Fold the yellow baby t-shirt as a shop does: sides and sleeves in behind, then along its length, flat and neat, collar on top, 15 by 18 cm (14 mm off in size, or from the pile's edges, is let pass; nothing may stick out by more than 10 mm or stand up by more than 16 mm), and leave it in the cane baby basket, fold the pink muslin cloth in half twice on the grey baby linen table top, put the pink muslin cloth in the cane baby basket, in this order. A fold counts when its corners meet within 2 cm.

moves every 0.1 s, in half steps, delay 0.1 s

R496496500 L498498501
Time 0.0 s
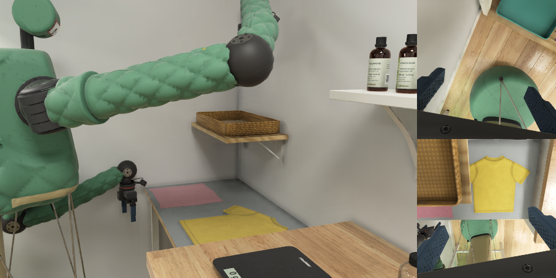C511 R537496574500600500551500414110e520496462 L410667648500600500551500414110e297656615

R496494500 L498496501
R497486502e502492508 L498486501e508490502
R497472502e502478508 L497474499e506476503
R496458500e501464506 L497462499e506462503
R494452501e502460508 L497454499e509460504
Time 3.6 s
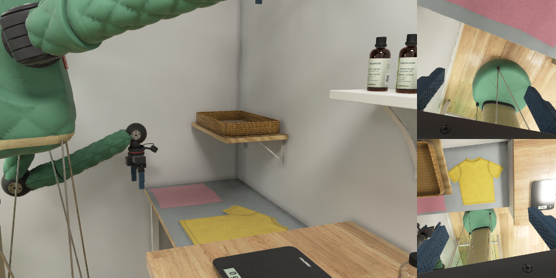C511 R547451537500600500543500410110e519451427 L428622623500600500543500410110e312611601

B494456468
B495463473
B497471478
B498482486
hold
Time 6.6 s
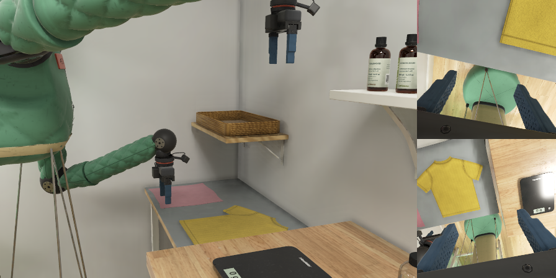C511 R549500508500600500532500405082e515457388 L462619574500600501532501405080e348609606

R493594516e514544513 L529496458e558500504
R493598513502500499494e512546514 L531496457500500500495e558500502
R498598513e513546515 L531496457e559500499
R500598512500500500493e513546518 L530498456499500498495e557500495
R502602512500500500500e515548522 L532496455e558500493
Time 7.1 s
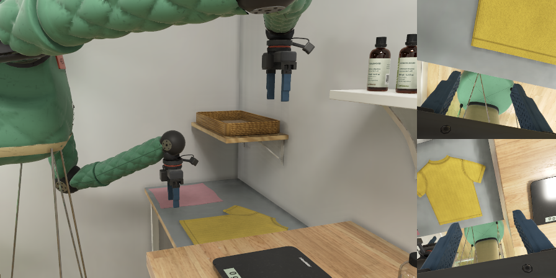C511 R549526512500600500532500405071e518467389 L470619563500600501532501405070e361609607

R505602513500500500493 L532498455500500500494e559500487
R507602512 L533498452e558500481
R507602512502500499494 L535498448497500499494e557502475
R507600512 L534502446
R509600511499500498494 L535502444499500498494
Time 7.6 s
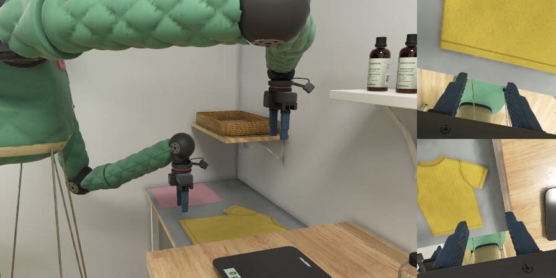C511 R551553515499600500532500405051e520479394 L479619550500600500532500405053e373609603

R510598513499500498500 L535506439
R511596512500500500495 L536506441500500500495
R510594510e510546534 L535508444
R510590510501500497497 L531508446500500500495
R509584508501500497500 L529508449
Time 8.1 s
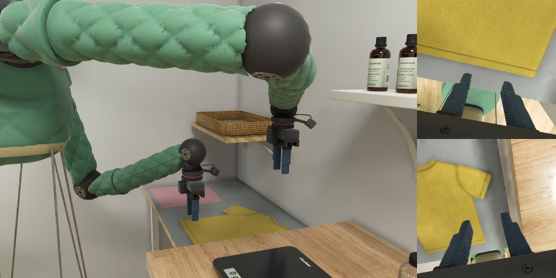C511 R555579517499600499532500405040e522491400 L488621535500600500532500405042e385611592

R507584508 L525508454
R507576505 L521508463
R506574506500500500497 L518510467499500498497
R505566504500500500507 L513508474499500498507
R503564505 L510508481
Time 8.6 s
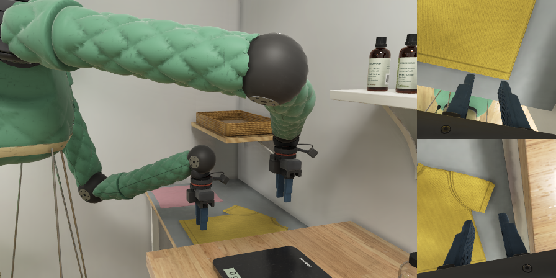C511 R557601519500600500532500405034e523501405 L495624524500600500532500405034e392610584

R502560503 L508508486
R503554501501500497500e502528524 L507508487
R502550499 L505508488
R503544501500500500503 L504508491500500500503
R501540502500500500500 L502508492
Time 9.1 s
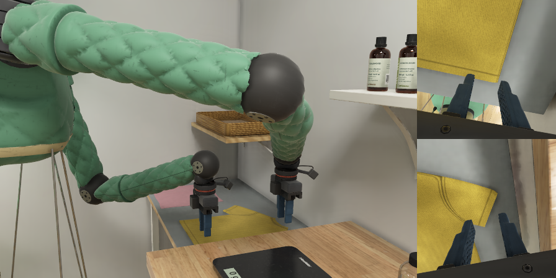C511 R559617519500600500532500405034e523509409 L498627520500600500532500405034e394611580

R502536499499500498495 L502508495500500500495
R500534500 L500508496
R500530500 L501506497
R498516501 L499504498
R497504499
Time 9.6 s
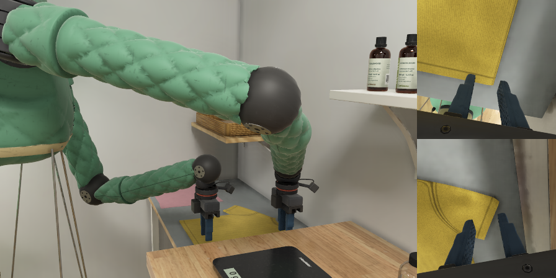C511 R560627519500600499532499405032e523514413 L499630518500600500532500405032e394611579

hold
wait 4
R497496502
R496494500 L497494502
R496494500
hold
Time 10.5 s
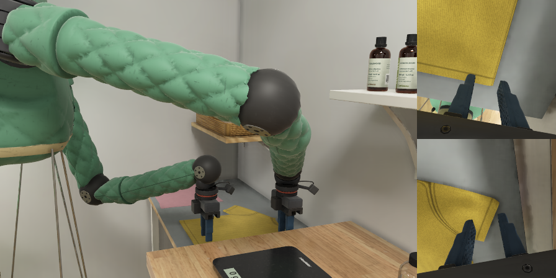C511 R560627519500600499532499405032e523514412 L499630518500600500532500405032e394611579

R497496502
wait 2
R498504501 L497502502
R498510501 L496508500
R498518501 L496514500
R498522501 L497518502
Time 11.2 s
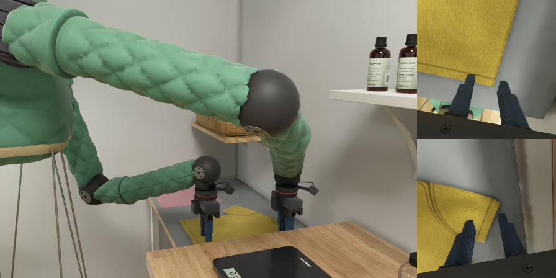C511 R560629519500600499532499405032e523515413 L499631518500600500532500405032e393611579

R500526500 L497520502
R501524502 L498520501
R501524502 L497520499e506498506
R498524501 L496520500
R498520501 L497516502
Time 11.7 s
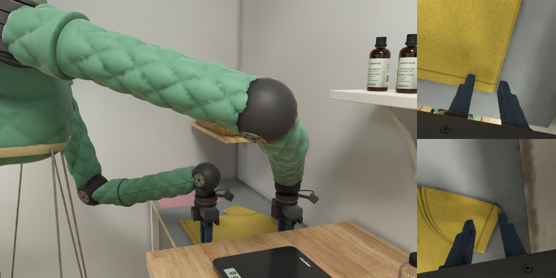C511 R560636519500600499532499405032e522519415 L498636518500600500532500405032e392611580

R498514501 L497510502
R498506501 L497506502
hold
R498496501 L498498501
hold
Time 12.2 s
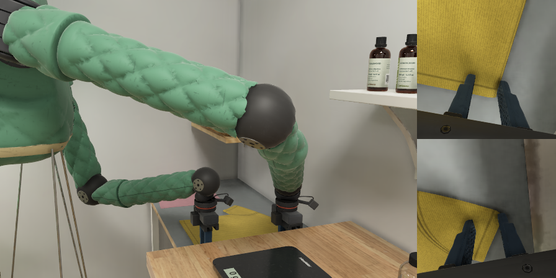C511 R560640519500600499532499405032e522521416 L498640518500600500532500405032e391611580

hold
R498500501 L498500501
R498502501 L498502501
R497502502 L498502501
R497502502 L498502501
R497504499 L497504499
R497504499 L497504499
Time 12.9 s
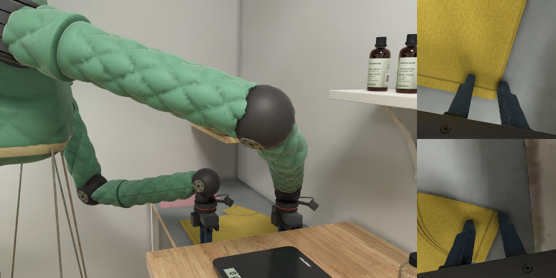C511 R560641519500600500532499405032e522522417 L498640518500600500532500405032e391611580

R497504499 L498504501
hold
hold
R496504500500500500495 L498502501499500498495
R497502502 L497502502
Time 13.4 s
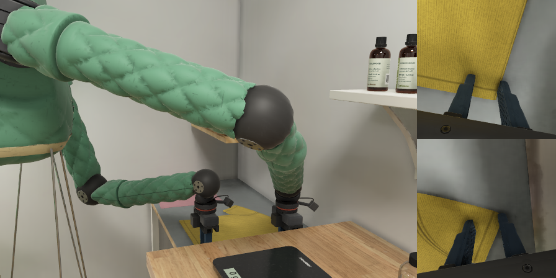C511 R560641519500600500532500405032e522522417 L498641518500600500532500405032e391611580

R497502502500500500490 L496502505500500500490
R496504505500500500496
R493502504500500500497 L496502505498500501497
R494502506 L497502506
R495502503500500500490 L497502506499500498496
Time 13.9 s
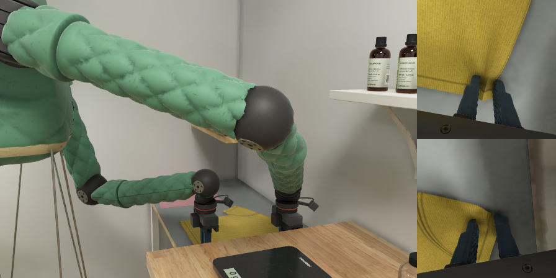C511 R560641519500600500532500405023e522522417 L498641518500600500532500405019e391611581

R494502506 L494502506
R493502504500500500497 L494502506500500500497
R494502506
R495504503500500500497 L496504505500500500497
R494504506 L496502505
